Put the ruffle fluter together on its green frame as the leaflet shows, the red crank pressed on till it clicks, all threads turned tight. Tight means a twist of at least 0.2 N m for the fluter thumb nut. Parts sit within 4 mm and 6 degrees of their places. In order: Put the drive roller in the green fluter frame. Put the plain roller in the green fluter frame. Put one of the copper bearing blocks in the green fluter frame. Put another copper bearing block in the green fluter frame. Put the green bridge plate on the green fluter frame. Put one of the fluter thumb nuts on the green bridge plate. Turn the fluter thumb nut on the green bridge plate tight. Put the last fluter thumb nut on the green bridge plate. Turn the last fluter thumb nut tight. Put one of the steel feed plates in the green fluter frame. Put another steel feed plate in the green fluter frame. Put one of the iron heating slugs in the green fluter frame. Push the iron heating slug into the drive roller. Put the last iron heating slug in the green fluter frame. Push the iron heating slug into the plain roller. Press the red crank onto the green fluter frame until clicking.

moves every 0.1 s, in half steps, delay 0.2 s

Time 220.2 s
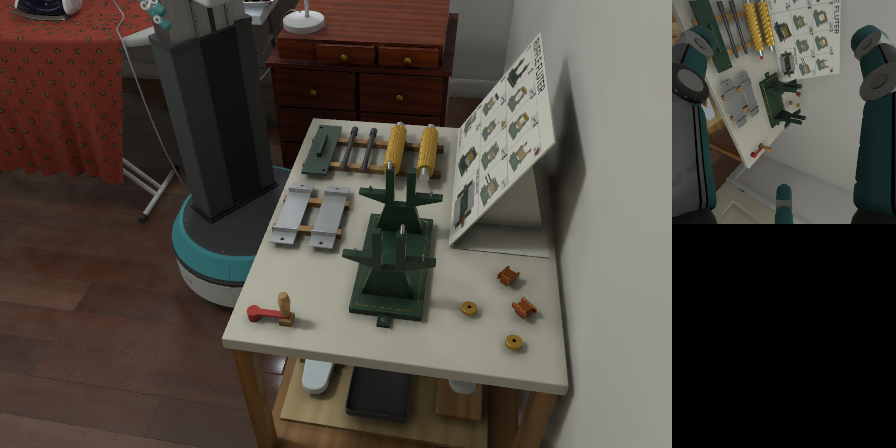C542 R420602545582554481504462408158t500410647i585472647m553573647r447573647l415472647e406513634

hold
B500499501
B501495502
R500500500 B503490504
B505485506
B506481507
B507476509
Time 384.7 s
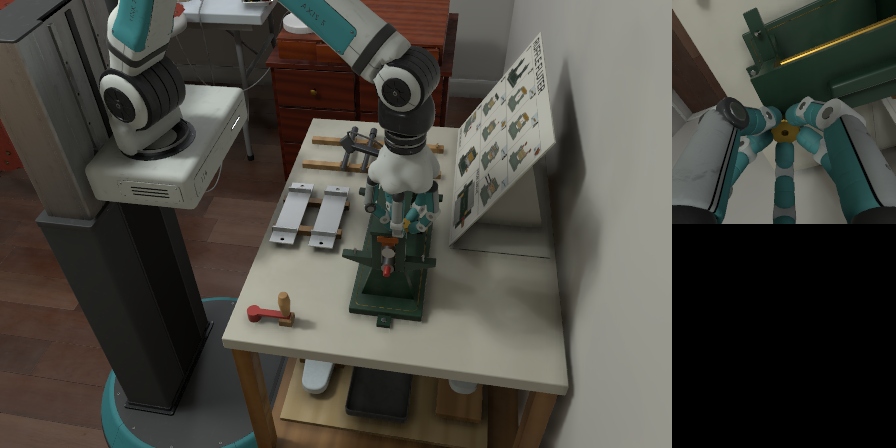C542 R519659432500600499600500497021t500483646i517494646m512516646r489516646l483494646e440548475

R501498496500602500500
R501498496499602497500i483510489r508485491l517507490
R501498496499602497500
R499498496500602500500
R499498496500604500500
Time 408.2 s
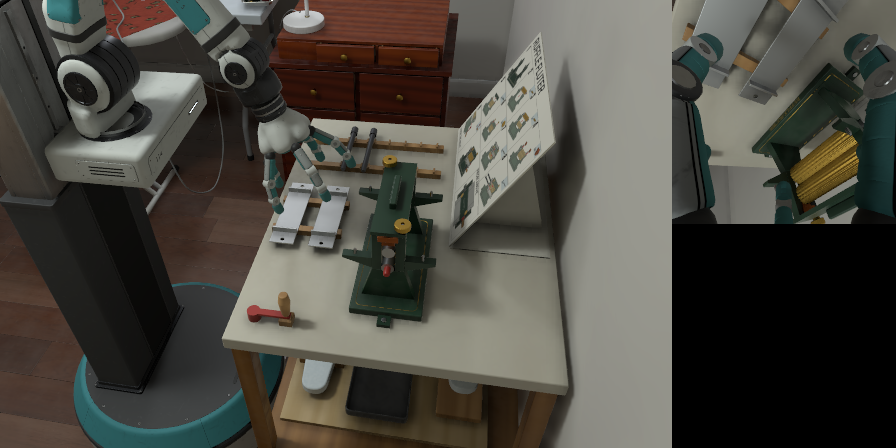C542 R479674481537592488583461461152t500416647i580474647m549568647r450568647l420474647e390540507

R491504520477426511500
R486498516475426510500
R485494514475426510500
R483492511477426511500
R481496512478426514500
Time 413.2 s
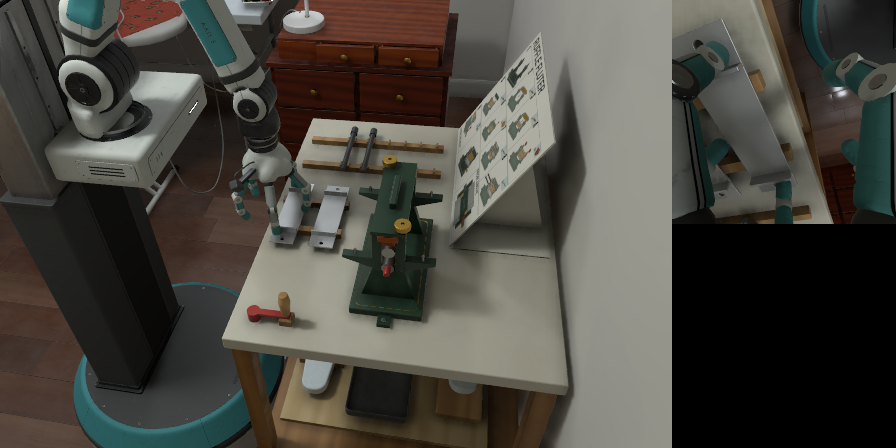C542 R458699494503600499488501599133t500421647i559481647m539554647r454564647l439480647e412545503

Ri496502500m498497500l504501500
Ri495502500m498497500l504501500
Ri495501500m497497500l504501500
Ri495501500m497497500l505501500
Ri495501500m497496500l505502500
Ri495502500m498496500l505502500
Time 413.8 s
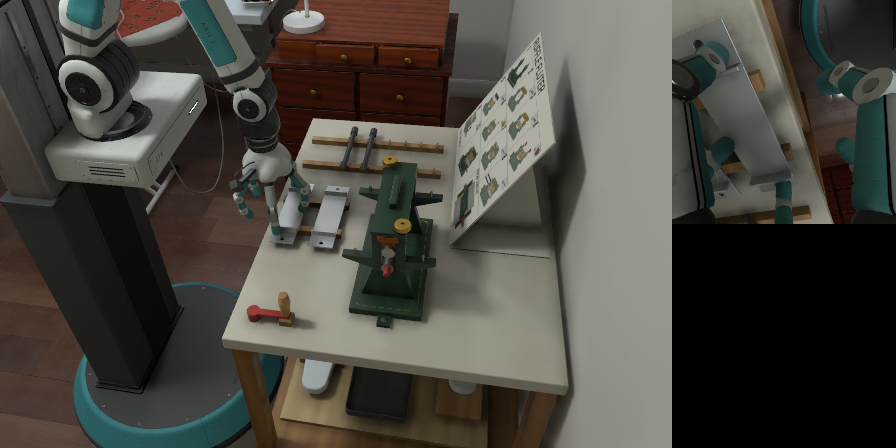C542 R458699494503600499488501599129t500421647i551483647m535549647r454564647l446482647e412545503

Ri495502500m498496500l505502500
Ri495502500m497496500l505502500
Ri495502500m497496500l505502500
Ri495502500m497496500l505502500
Ri495502500m497496500l505502500
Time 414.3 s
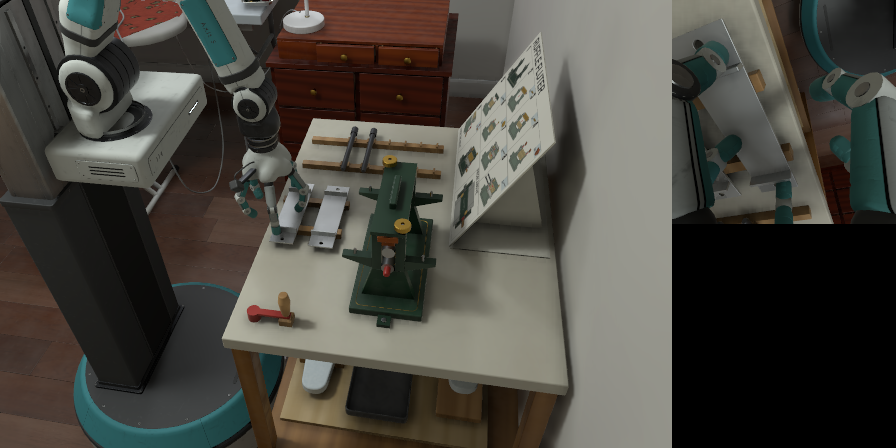C542 R458699494503600499488501599124t500421647i543486647m531542647r454564647l453485647e412545503

Ri494502500m497496500l505502500
Ri494502500m497495500l506501500
Ri494501500m497495500l506501500
Ri494502500m496495500l506502500
Ri494502500m496495500l506502500
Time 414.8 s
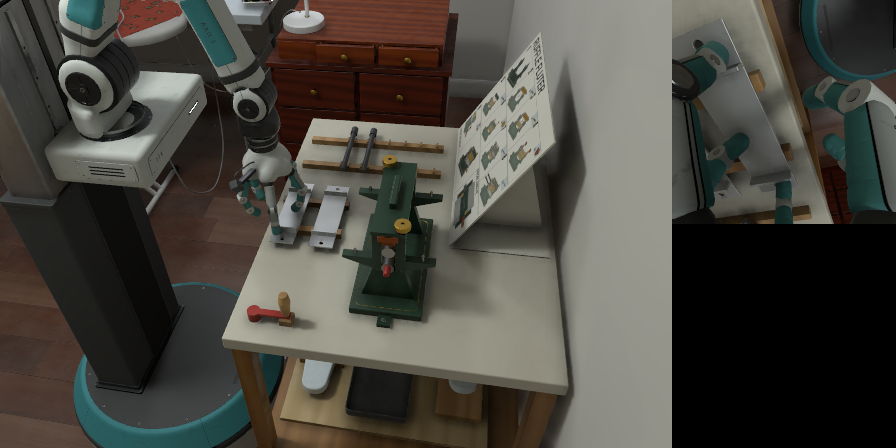C542 R458699494503600499488501599120t500421647i536489647m527537647r454564647l460487647e412545503

Ri494502500m496495500l506502500
Ri494502500m496495500l506502500
Ri494502500m496495500l506502500
Ri494502500m496495500l506502500
Ri494502500m496495500l506502500
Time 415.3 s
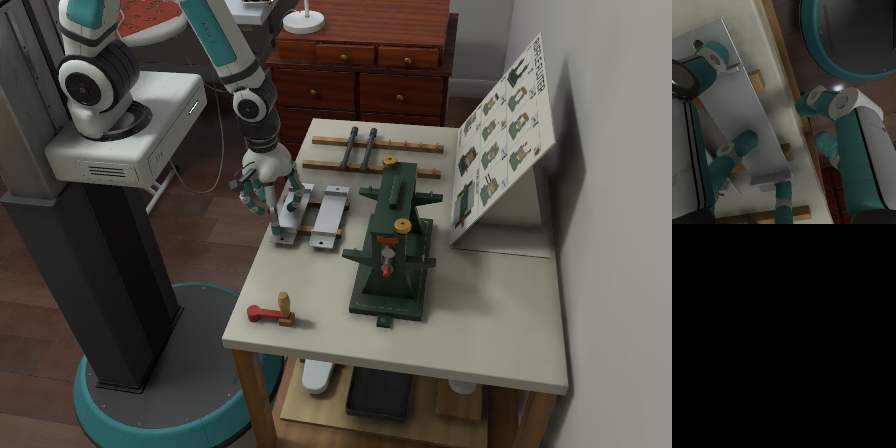C542 R458699494503600499488501599113t500421647i527491647m522530647r454564647l469490647e412545503

Ri494502500m496495500l506502500
Ri494502500m496495500l506502500
Ri494502500m496495500l506502500
Ri494502499m496495499l506502499
Ri494502499m496494499l506502499
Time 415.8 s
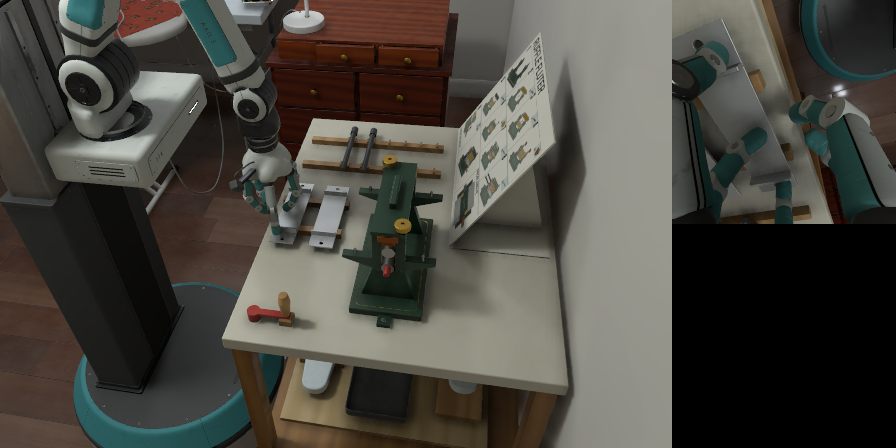C542 R458699494503600499488501599107t500421647i519494647m516522647r454564647l478493647e412545503

Ri494502500m497495500l506502500
Ri495502500m497496500l505502500
Ri494502500m497496500l505502500
Ri494502500m497495500l506502500
Ri493502502m497495500l506502500
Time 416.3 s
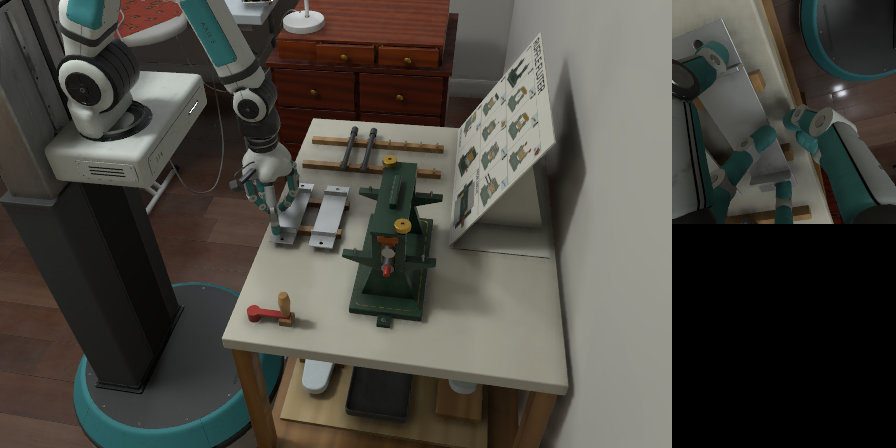C542 R458699494503600499488501599102t500421647i511497647m511515647r454564647l486495647e412545503

Rm497495500l506502500
Rm496495500l507502502
Rm496494499
Rm495493501
Rt500510500i494503497m495491499r502498500l507502496
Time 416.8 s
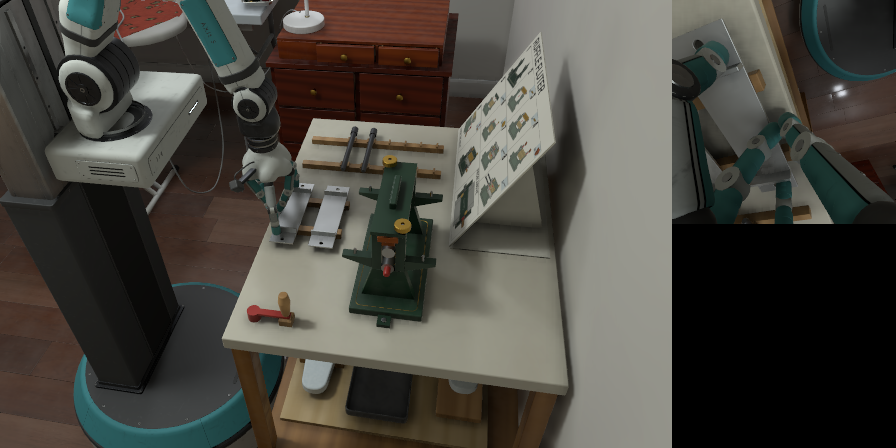C542 R458699494503600499488501599097t500421647i506497650m506510648r454564647l492498651e412545503

Rt500518500i486506492m493489491r507490501l515504492
Rt500508500i497503499m497494499r501498500l503501499
Rt500509500i491505495m495490495r504493501l509502496
Rt500513500i484507491m490483490r510484502l517504491
R503484499501502498500t500518499i476509485m486476482r515477502l525506485
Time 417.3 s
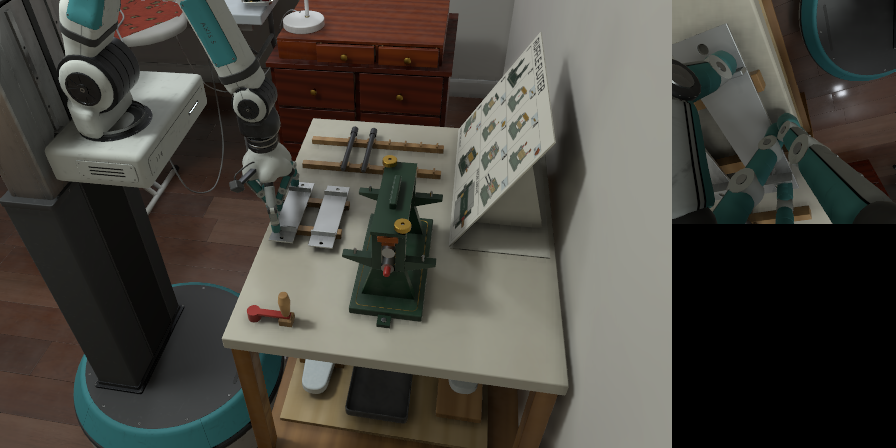C542 R458699494503600499488501599091t500429646i505497650m504509652r454565646l494500650e412545503

R511456498501506496500t500517500i478510486m488478484r515476502
R527432495501518492500r513477502
R549414492500534487500r511478503
R567406491502546484500
R574406490505550480500
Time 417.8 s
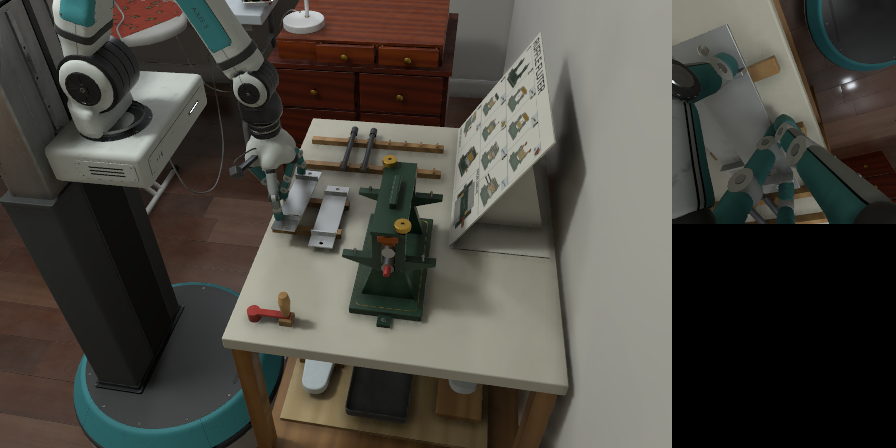C542 R463689493507600499499501600088t500430646i502496649m502507650r456565646l493500650e404543505

R574406490507552481500
R573404492507554481500
R574408488510558482500
R578418476513564486500
R583436463515568493500
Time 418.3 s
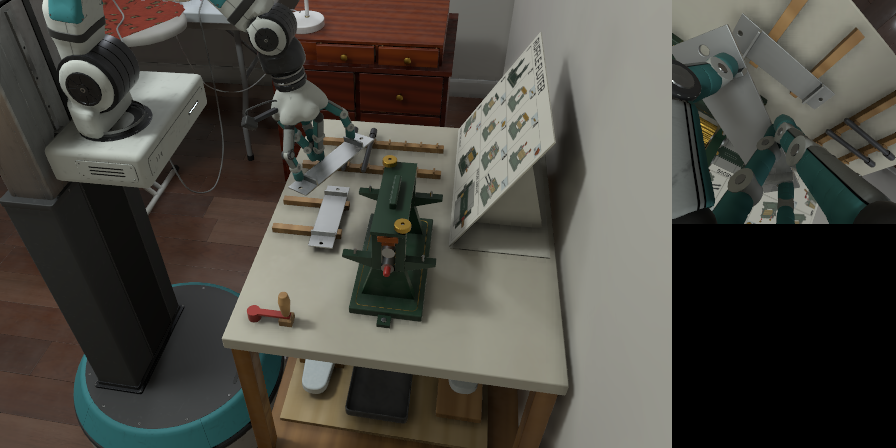C542 R486660490524597496553491585088t500430646i502496649m502507650r455565647l493500650e390540508

R589460453518572498500
R593474446520576498500
R596476444520576498500
R596474443518574498500
R598472443517574495500
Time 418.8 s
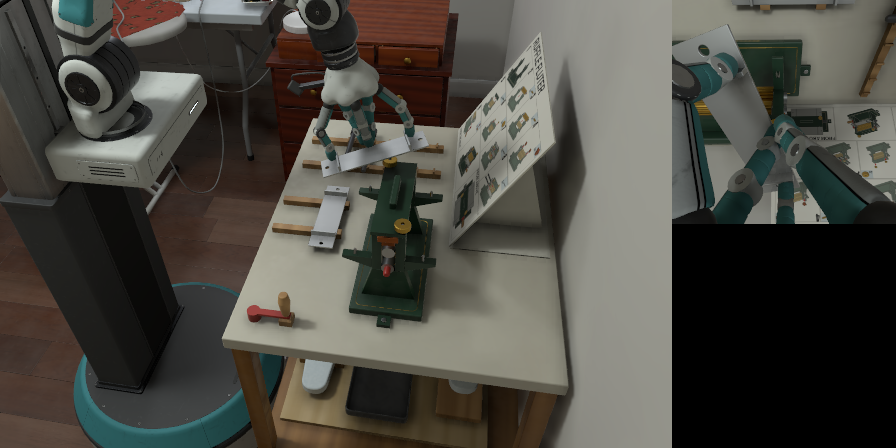C542 R512649477523597496594479528088t500430646i502496649m502507650r455565647l493500650e408544503

R602470445515574493500
R602470445513570492500
R601472446512566489500
R603472447513564488500
R599474446513562486500
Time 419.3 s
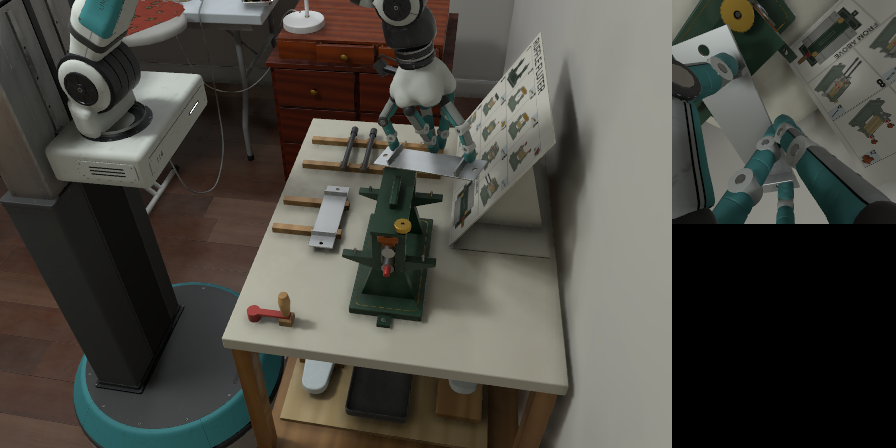C542 R540642462524597494588476459088t500430646i502496649m502507650r455565647l493500650e430556495

R595478446513562486500
R559504457515562495500
R500546475518562508500
R455574489519558517500
R436580497517552523500
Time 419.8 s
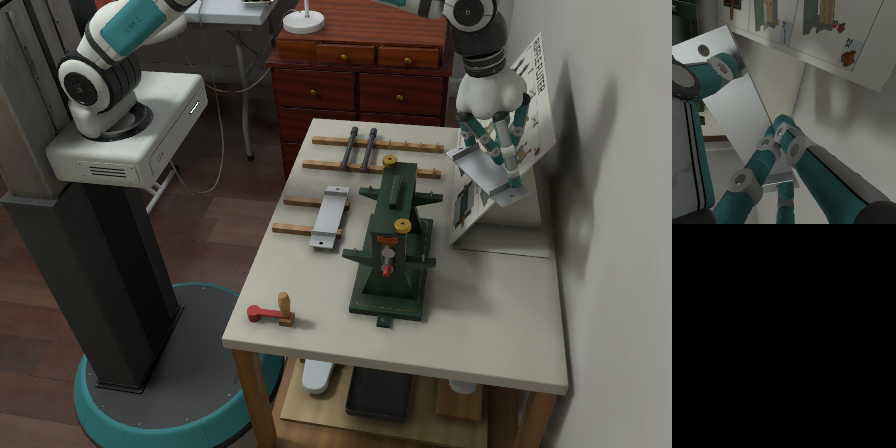C542 R559642450525596493551480416088t500430646i502496649m501507650r455565647l493501650e446571488

R436576501514542526500
R448572503510530525500
R465562503506518519500
R480546502504508514500
R489528502501502509500
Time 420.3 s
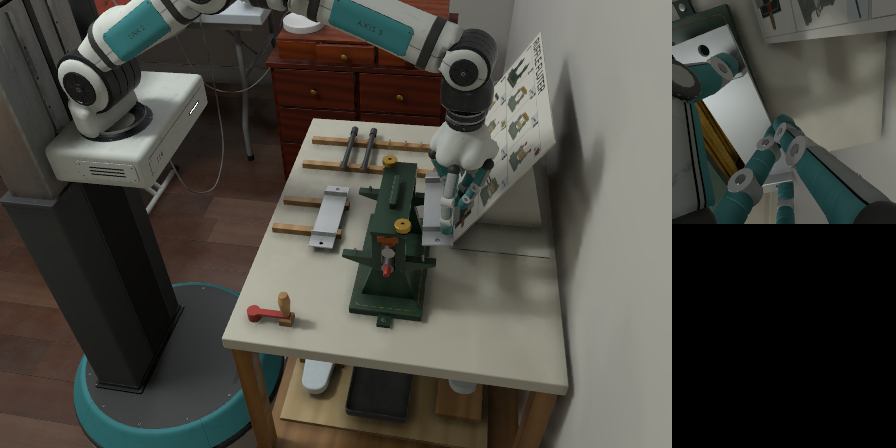C542 R544665450501600501514501401088t500430646i502496649m502507650r455565647l493501650e450578484

R494510500
hold
R498496499
hold
R497500503501500504500
R492502504497502508500
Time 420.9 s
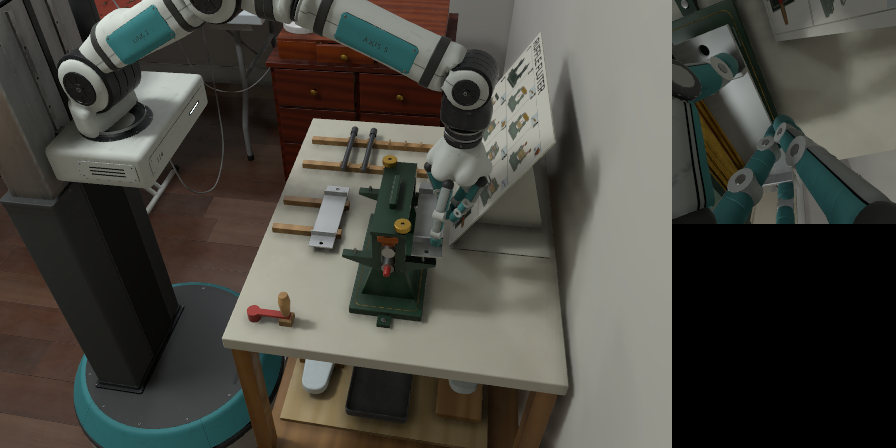C542 R542669450497600501513502401088t500430646i502496649m502507650r455565647l493501650e451580484

R492506504
R495506502499502504500
R496506501
R498506499
R498506499
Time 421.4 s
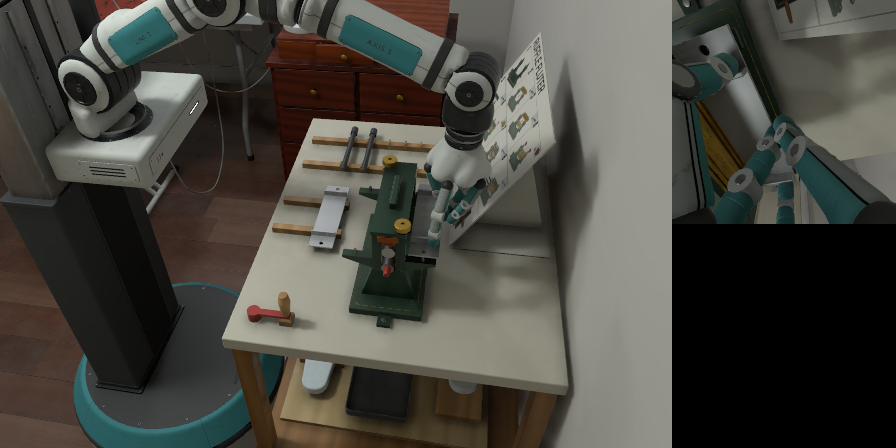C542 R541672451493600500512501401088t500430646i502496649m502507650r455565647l493501650e453582484

R498506499
R496506499
R496506499r511477502
R497504501
R497500501
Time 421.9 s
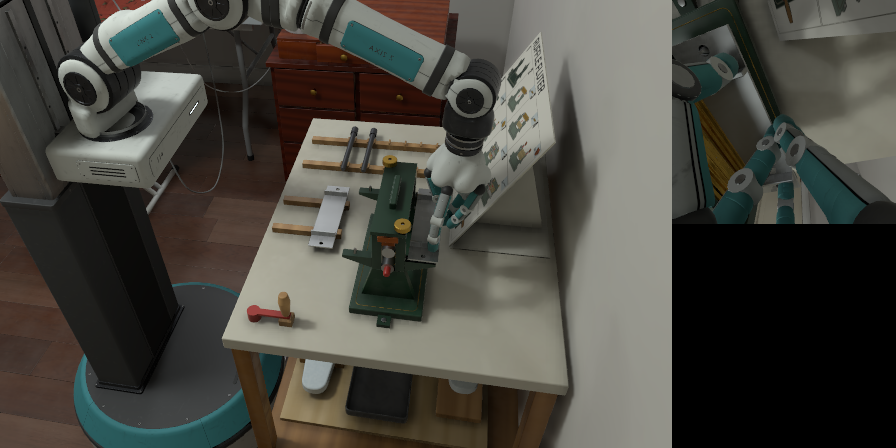C542 R541674451493600500512501401088t500430646i502496649m502507650r455565647l493501650e453583484

hold
hold
R498500499t500508500i490505494m494489493r505489501l513503493
Rt500501500i501500500m500499500r500500501l499500500
R496498499500500500500t500499500m501501499r500501500
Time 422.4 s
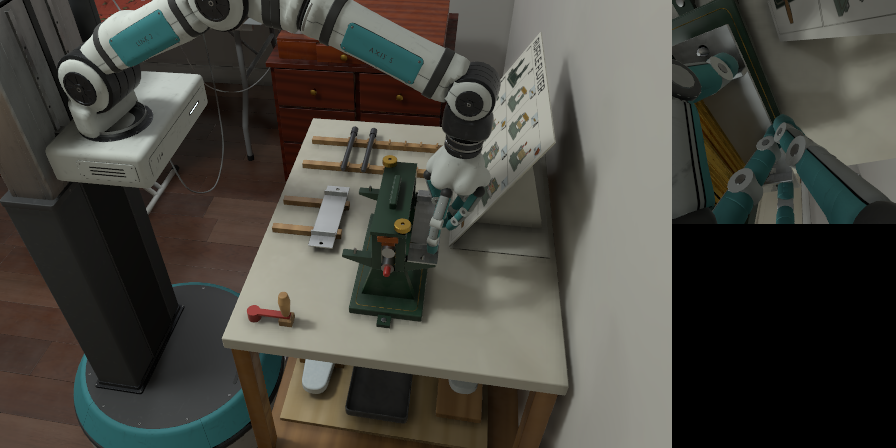C542 R541675451493600500512501401088t500430646i502496649m502507650r455565647l493501650e453583484

Ri502500499m501501497l499499498
R496500501t500499500i504499499r500499500l499499497
Rt500499500i503500497m501501498r499500500l498498498
Rt500498500i504499498m502502499r498501500l497498499
R498498499
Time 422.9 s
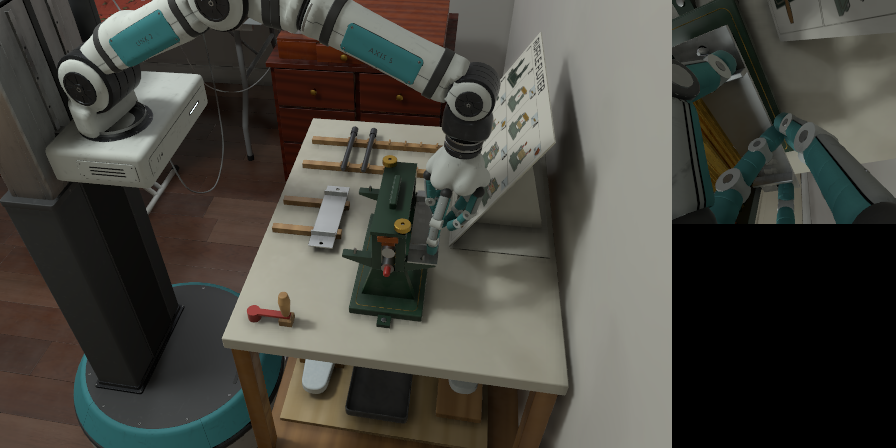C542 R541675451493600500512501401093t500428646i504495647m503510648r454568646l490500648e453583484

Rm501501500
Rt500501500r501499501
Rt500502500
Rt500502500r502498500
Rt500502500r502498500
Rt500502500r502498500
Rt500502500
R507486498499498496500t500502500r502498500
R523466495500498489500t500502500r502497500l498499501
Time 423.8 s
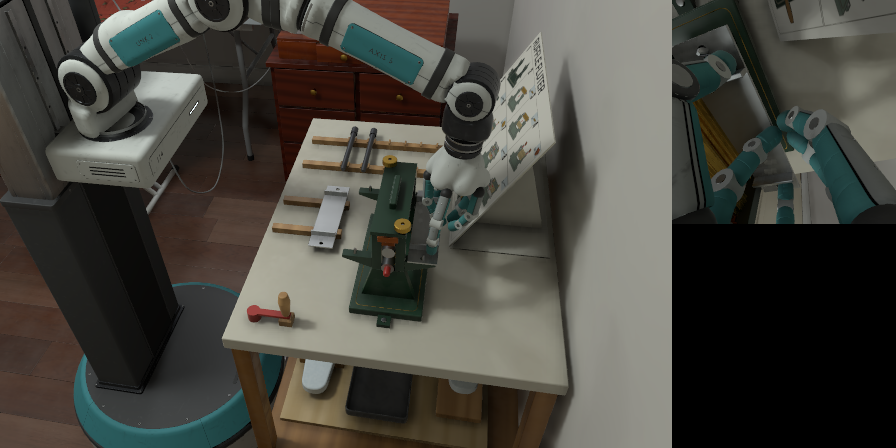C542 R541675451493600500512501401094t500429646i507494647m504511647r454567647l489499647e453583484

R514440496497496484500t500501500i501500500m501501500r501498500
R487418502494490481500t500498500i508499500m506505499r496503500l494497499
R461406508493484478500t500495500i515498500m510510499r493507500l488494498
R449412512491474478500t500492500i520496500m513514500r493507500l483493499
R442422514488468479500t500491500i522495500m514516500l480492500
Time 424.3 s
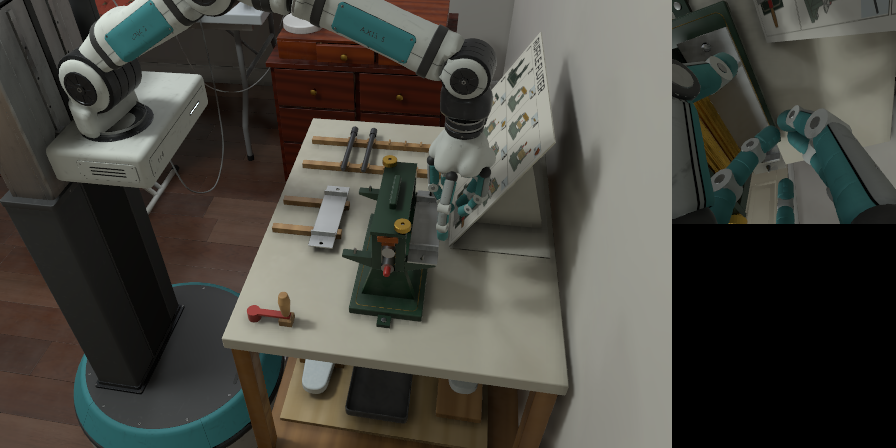C542 R543663450504600498516497401093t500430646i509494646m506512647r454566647l487498648e448574486

R426450525486460485500t500490500i523494500m514518500l479492500
R403486540487454493500t500489500i523493500m514518500l478492500
R389510550486448497500t500493501i523493500m514519500l478492500
R386518553485440499500t500494500i523493500m514519500l478493500
R390516553482432502500i522493500m514519500l478493500
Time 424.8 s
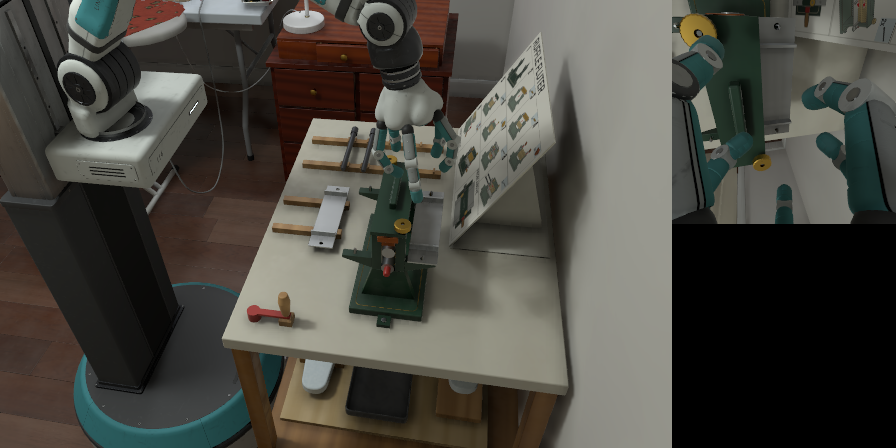C542 R525648457522597492546482413130t500415646i540487646m525535647r447573646l460487647e421551495

R400514550478426501500i521493500m513518500l479493500
R410510545477424500500i518494500m511515500l482494500
R422506541476424502500i513496500l488496499
R434502538475424504500t500501500
R443500535475426504500
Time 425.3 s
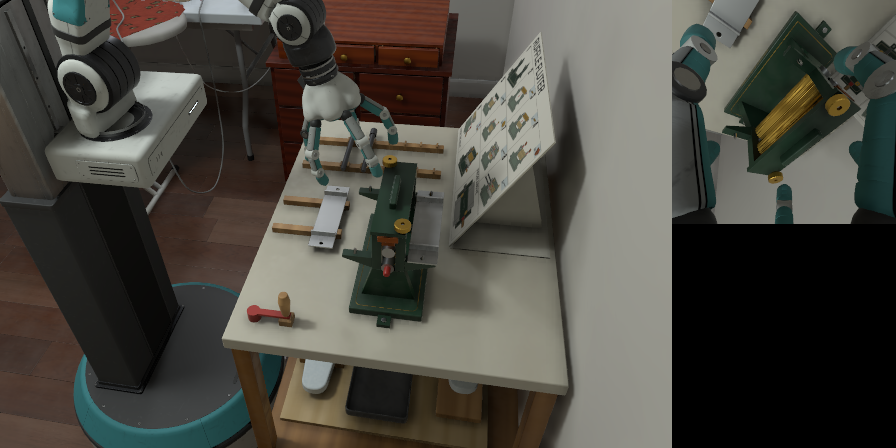C542 R497652471530595490588469465157t500409646i573476647m546563647r447573646l427476647e395541505

R451506532475426504500
R458518528476424509500
R470538525480424516500l499500500
R480558521484426522500
R487570519485426524500
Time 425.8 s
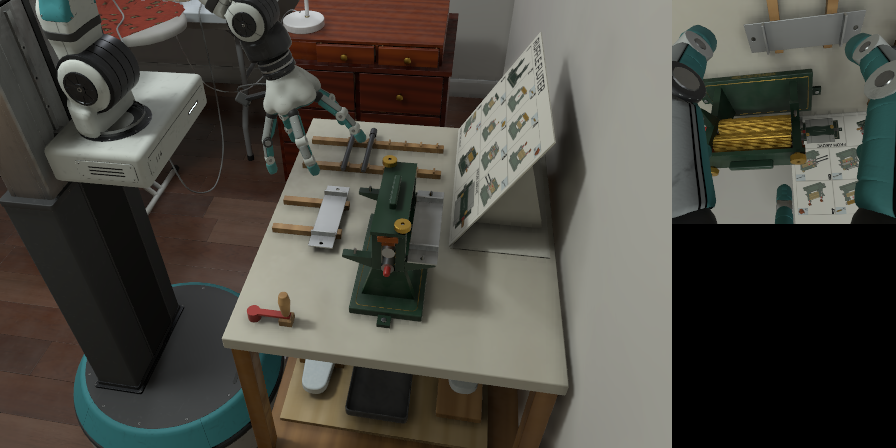C542 R481655482532594491585476547158t500410646i580474647m549568647r447573646l421474646e380540510

R490574518487424525500
R490572516492426523500
R491568514495428521500
R493558513496434518500
R496548511497444514500t500501500
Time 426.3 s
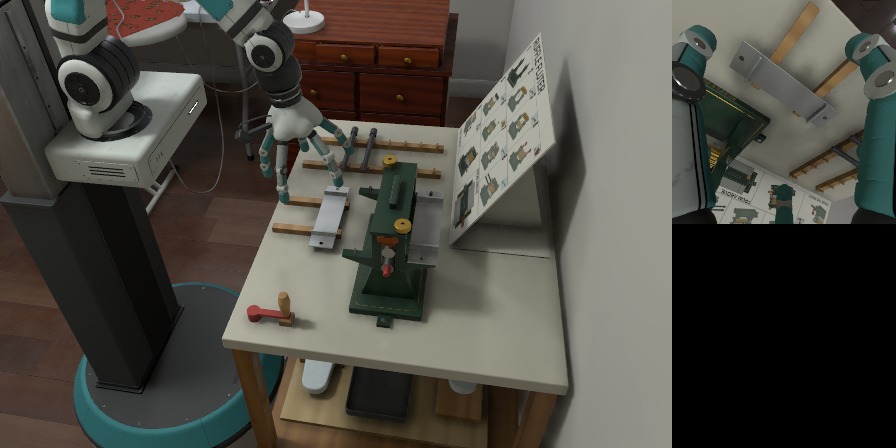C542 R478675488514599497534498594158t500410646i580474647m549568647r447573646l420474646e400542506

R497536508499456510500t500502500
R496528505499466508500t500503500
R497516503501480504500t500503500
Rt500503500
R496498499500500500500
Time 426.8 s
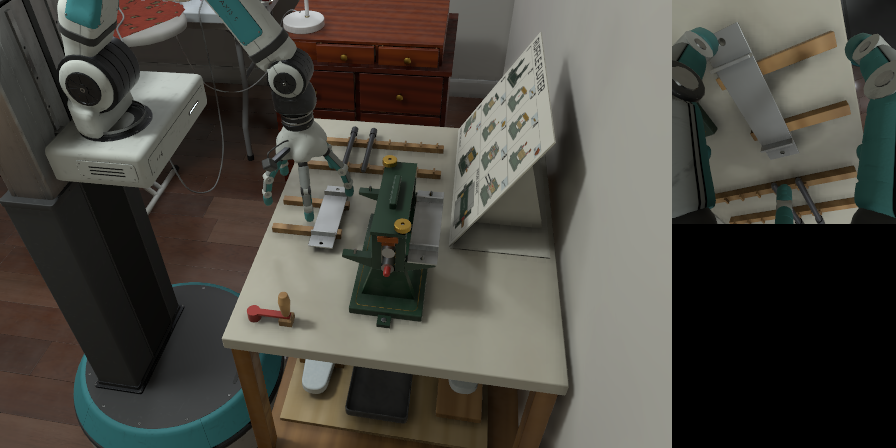C542 R477687490503600499489501599158t500413646i580474647m549568647r447573646l420474646e411545504

R496498499500500500500t500502500
hold
R499500497
R501518498
R503544497
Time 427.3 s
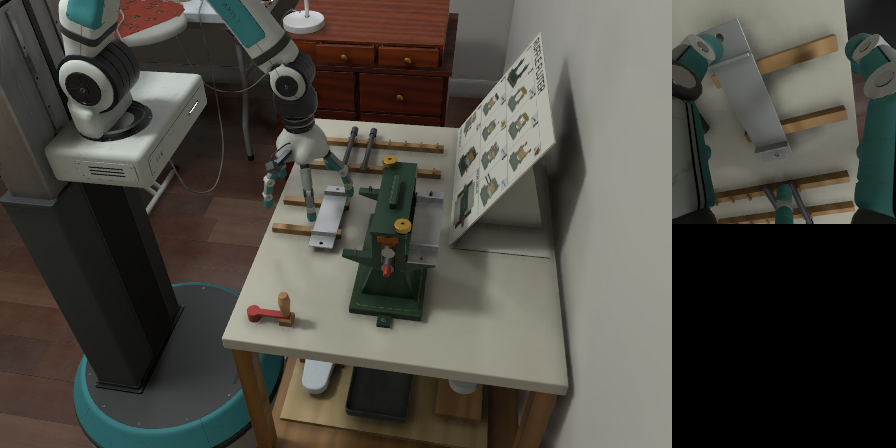C542 R477687490503600499488501599156t500416646i580474647m549568647r447573646l420474646e412545504

R503554497
R501550498
R498532499
R498512499
hold
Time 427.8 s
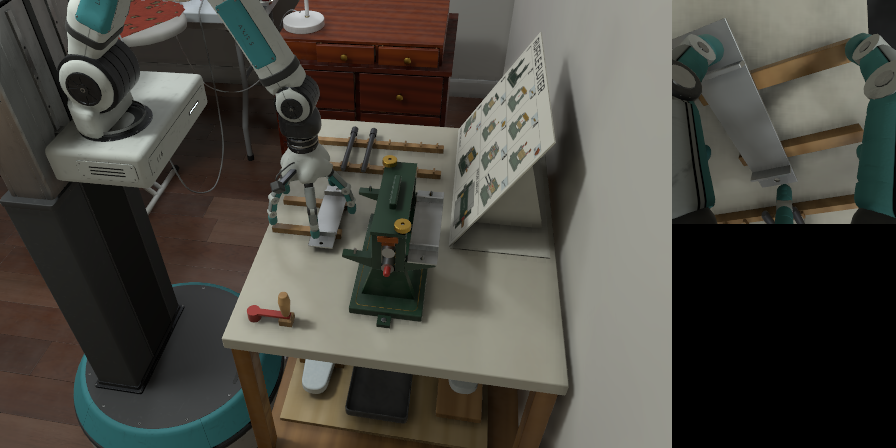C542 R478699490503600499488501599156t500416646i580474647m549568647r447573646l420474646e422550501

Rr500499500
Rl501500500
Rt500503500i496501500m498498500r502496500l505501500
Rt500504500m498497500r503496500l506502500
Rt500504500i496501500r503496500l505502500
Ri496501500m498497500r503496500l505502500
Rt500502500i496501500r503496500l505502500
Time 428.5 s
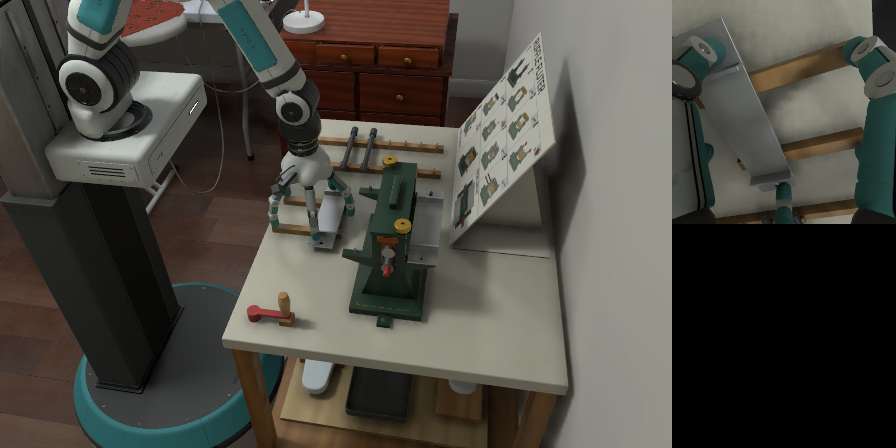C542 R478699490503600499488501599148t500420646i577475647m547565647r450568647l425476646e423550501

Rt500502500i496501499m498497499l505502500
Rt500503500i496501499m498497499r503497499l505502500
Rt500503500i496502500m498497500r503497500l505501500
Rt500501500i495502500m497496500r503496500l506501500
Rt500498500i494502500m497496500r500499500l506501500
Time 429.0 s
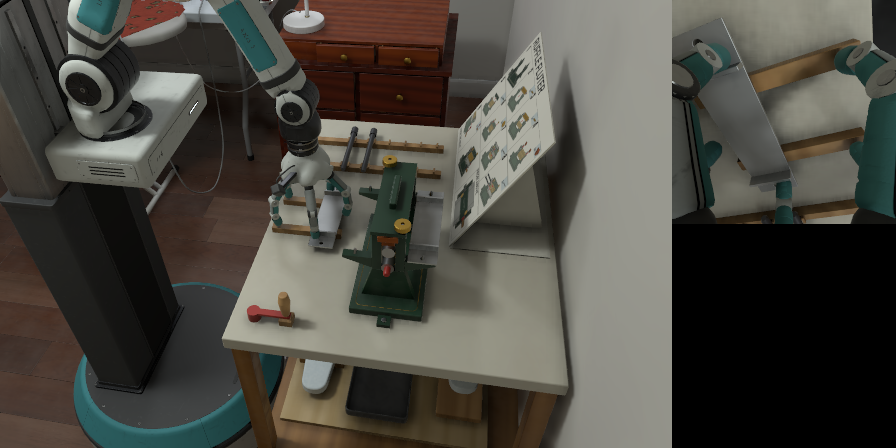C542 R478699490503600499488501599137t500423646i570477646m544561646r455563647l432478646e423550501

Rm497496500l505502500
Ri495502500m497496500l505502500
Ri494502500m497496500l505502500
Ri494502500m497496500l505502500
Ri494502500m497496500l505502500
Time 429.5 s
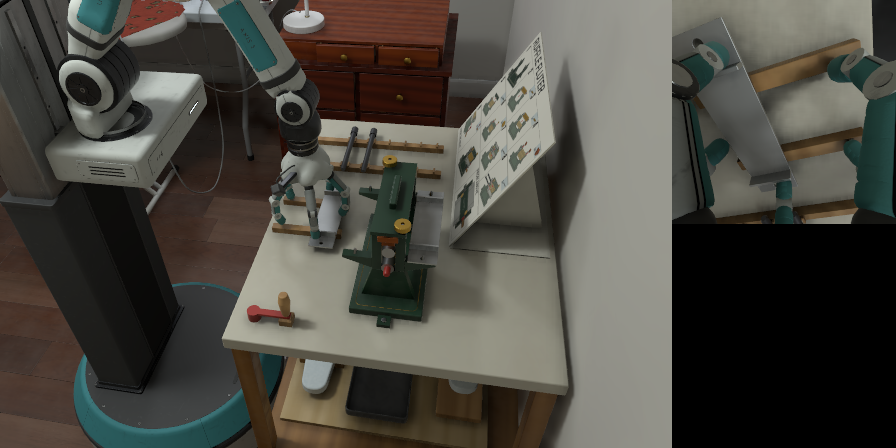C542 R478699490503600499488501599133t500422646i563480646m540555647r455562646l440480646e423550501

Ri495502500m497496500l505502500
Ri495502500m497496500l505502500
Ri495501500m497496500l505501500
Ri495501500m497496500l505501500
Ri495501500m497496500l505501500
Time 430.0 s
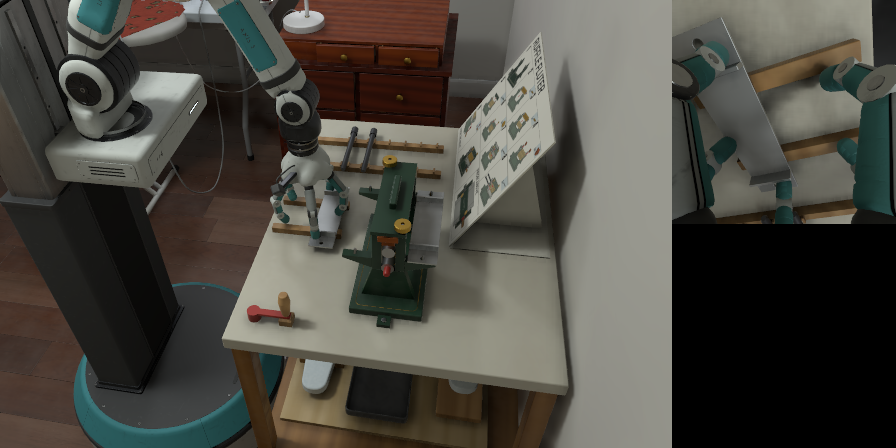C542 R478699490503600499488501599128t500421646i554483646m535549646r455562646l448483646e423550501

Ri495502500m497496500l505502500
Ri495502500m497496500l504502500
Ri496502500m497496500l504502500
Ri496501500m497496500l504501500
Ri496501500m497496500l505501500
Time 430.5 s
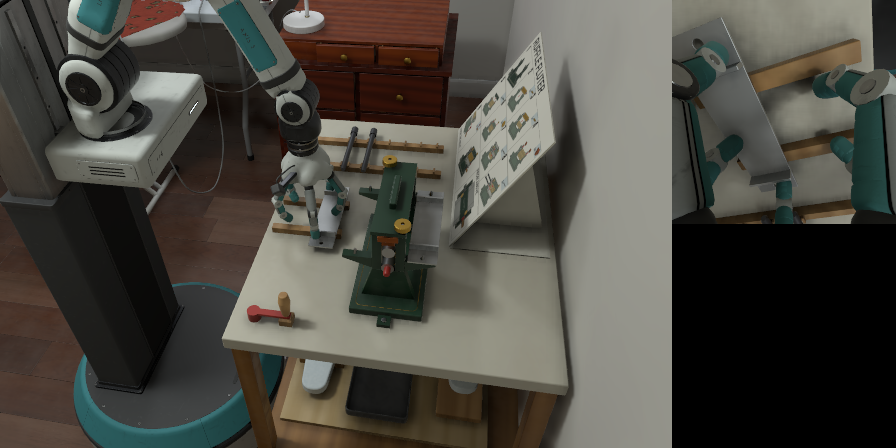C542 R478699490503600499488501599123t500421646i547485646m531543646r455562646l455485646e423550501

Ri496501500m497496500l504501500
Ri496501500m497496500l504501500
Ri496501500m497496500l504502500
Ri496501500m497496500l504501500
Ri496501500m497496500l504501500
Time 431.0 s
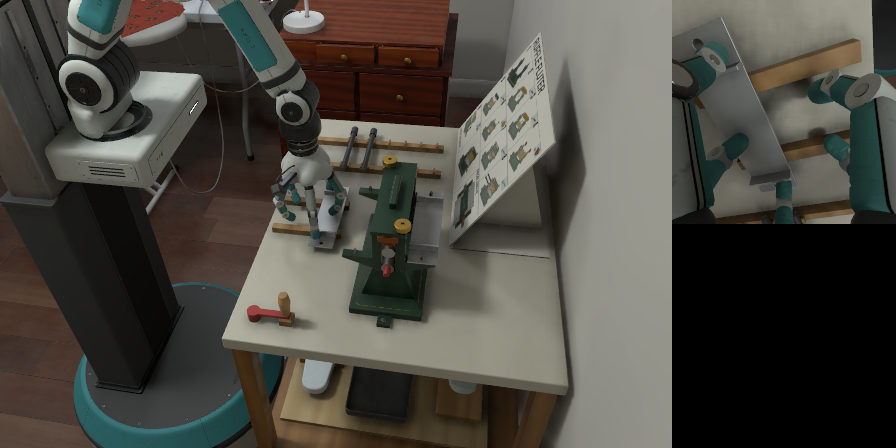C542 R478699490503600499488501599119t500421646i542486646m528538647r455562646l460487646e423550501

Ri496502500m497496500l504501500
Ri496502500m497496500l504501500
Ri496501500m497496500l504502500
Ri496501500m497496500l504502500
Ri496501500m497496500l504501500
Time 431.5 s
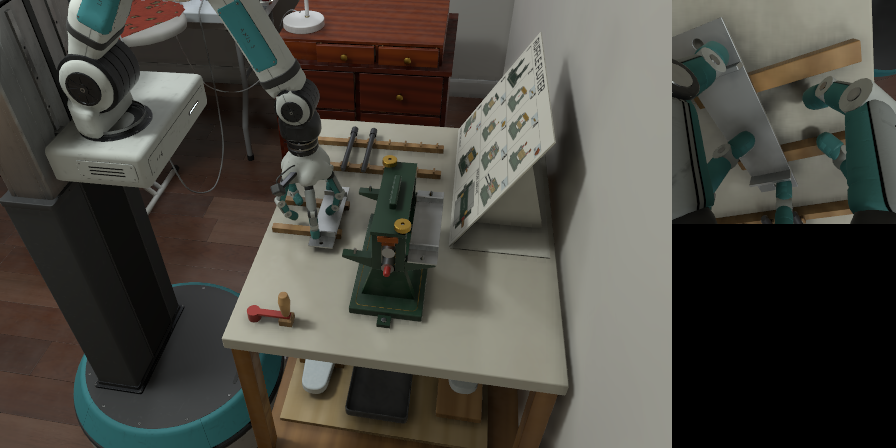C542 R478699490503600499488501599114t500421646i536488646m523532647r455562646l466489646e423550501

Ri496501500m497496500l504501500
Ri496501500m497496500l504501500
Ri496501500m497496500l504501500
Ri496501500m497496500l504501500
Ri496502500m497496500l504501500
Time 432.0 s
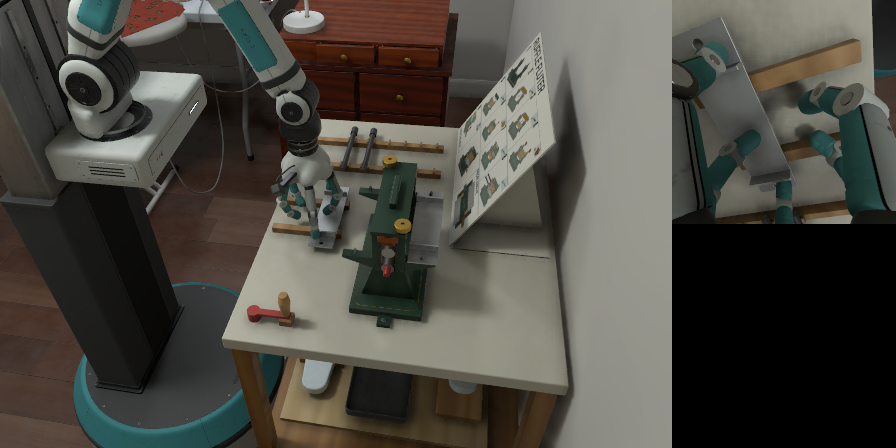C542 R478699490503600499488501599109t500421646i530490646m519526647r455562646l472491646e423550501

Ri496502500m497496500l504502500
Ri496502500m497496500l504502500
Ri496501500m497496500l504502500
Ri496501500m497496500l505501500
Ri496501500m497496500l505501500
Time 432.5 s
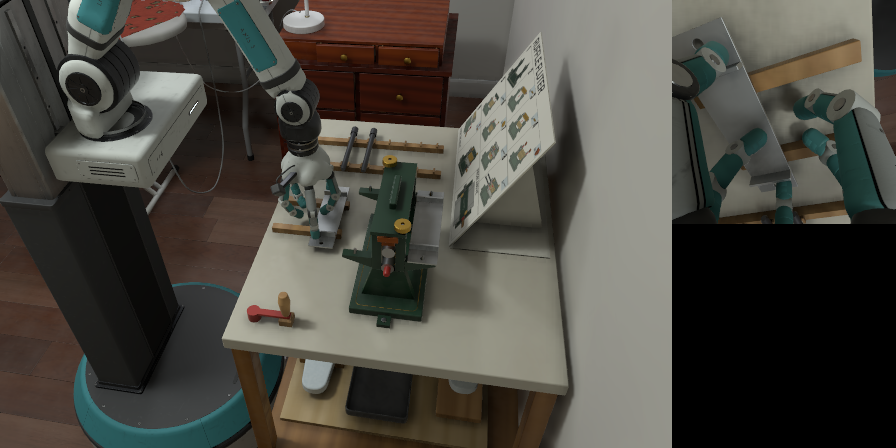C542 R478699490503600499488501599104t500421646i524492646m514520647r455562646l478493647e423550501

Ri496501500m497496500l505501500
Ri495501500m497496500l505502500
Ri495501500m497495500l505502500
Ri495502500m497495500l505502500
Ri495502500m496495500l505502500
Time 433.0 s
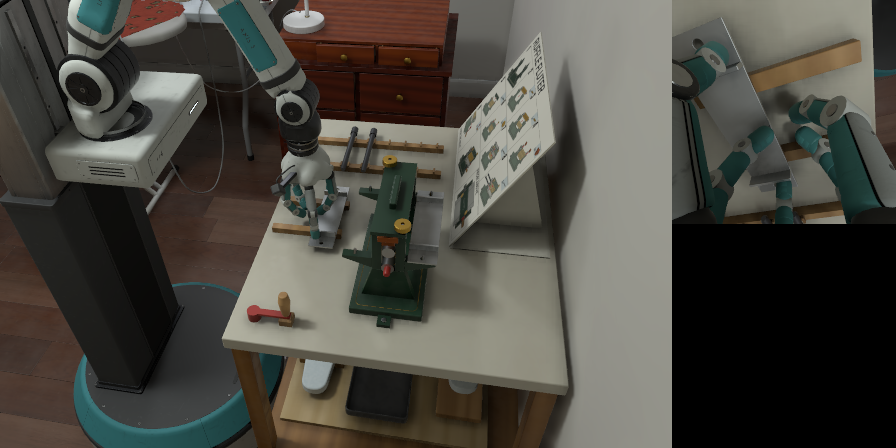C542 R478699490503600499488501599099t500421646i518494647m510514647r455562646l485495647e423550501

Ri495502500m496495499l506502499
Ri495502499m496495499l506502499
Ri495502499m496495499l506502500
Ri495502500m496495502l506502503
Ri495502500m497495502
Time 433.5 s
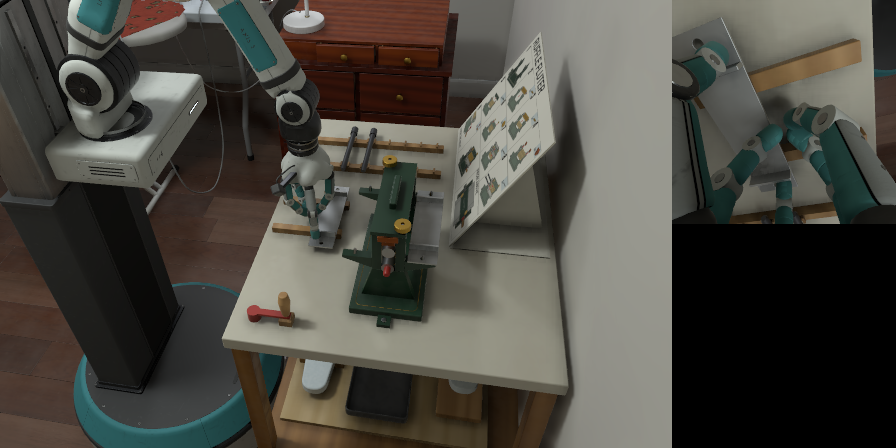C542 R478699490503600499488501599094t500421646i512496647m505508647r455562646l492498647e423550501

Ri494503500
Rt500505501i492503501m497494498r501498501l505501499
Rt500516500i491504493m494489492r506491501l511504493
Rt500521500i485506487m489482487r511484502l519506488
Rt500522500i482508483m488479484r515479501l522508484
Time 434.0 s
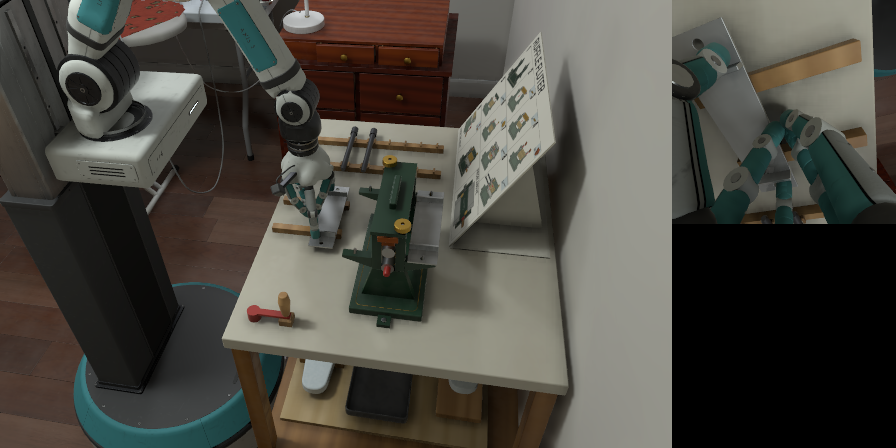C542 R478699490503600499488501599090t500425647i507496650m502507650r455562647l494498650e423550501

Rt500518500i484508486m488480485r514476501
R496476499500498500500t500517500r512477501
R498448495499496502500i487508489r511477501l522507485
R502420477501496504500i487508490
R505406455502494507500
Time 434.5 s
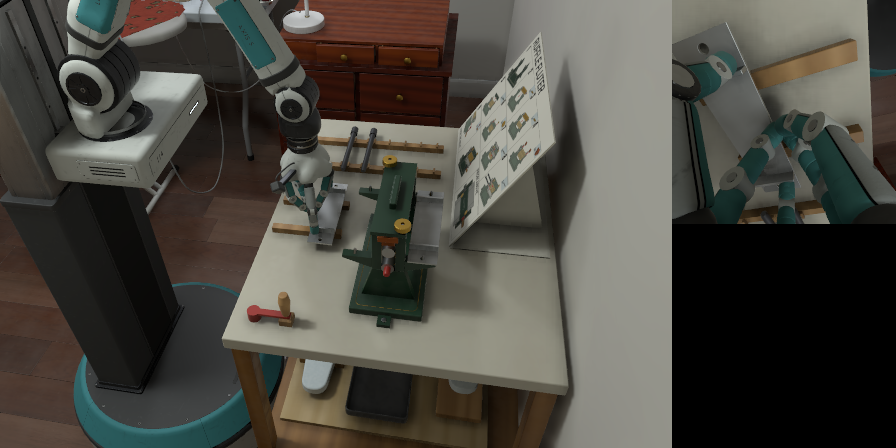C542 R478694490502600499487501599087t500429646i504495644m501506649r457565646l494498649e418548502

R513406433502496505500
R522412419503500503500
R533422416500504500500r510476501
R545432418498504495500
R551456427498504495500
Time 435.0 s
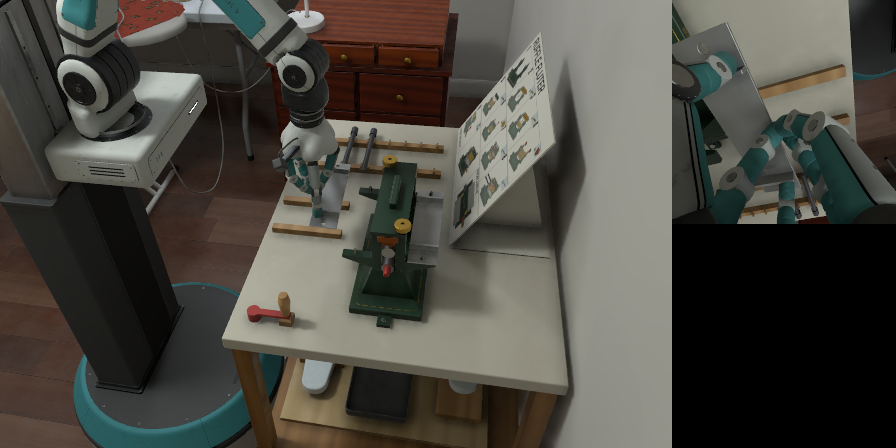C542 R481672474498600502485498599087t500429646i504495644m501506649r457565646l494498649e409545500

R551482439498504495500
R537508460498504495500
R519526481498502495500
R506524496
hold
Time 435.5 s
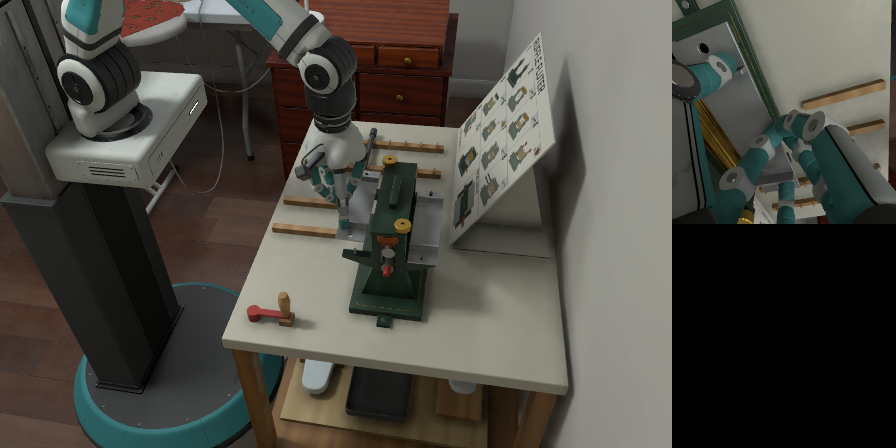C542 R494667458502600500489500599087t500429646i503495644m501506649r457564646l494498649e414548495

hold
R498496499
hold
R501500498499500497500
R501504498498500493500
R500506500
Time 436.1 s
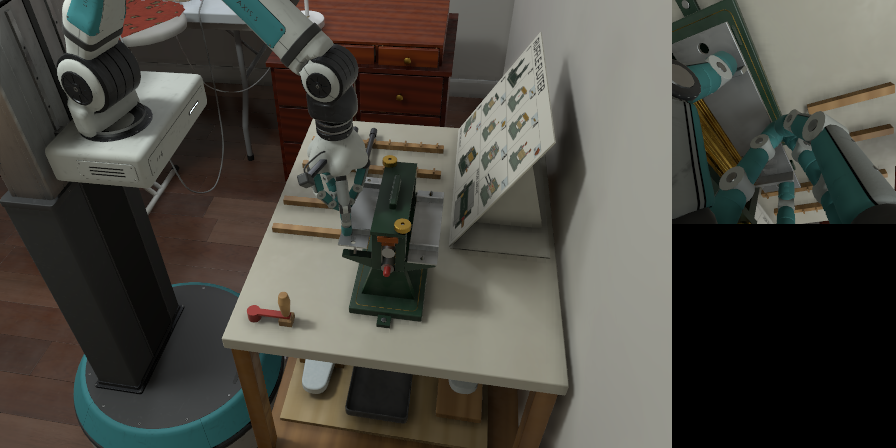C542 R494669458503600499489501599087t500429646i503495644m501506649r457564646l494498649e416549494

R498506499
R498508499
R498506499
R498506499
R498506499r509476501
